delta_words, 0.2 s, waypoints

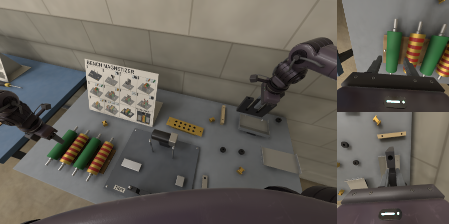R 420 503 409, 4 99 13, 31 -14 94, 16. L -534 600 275, 0 100 0, 95 0 -30, 62. Base. Camera 1510, 0 81 59, 100 0 0

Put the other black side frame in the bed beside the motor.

R left 48 up 23 near 20 tipaway 0 close 15 L right 0 tipaway 0 B500500500
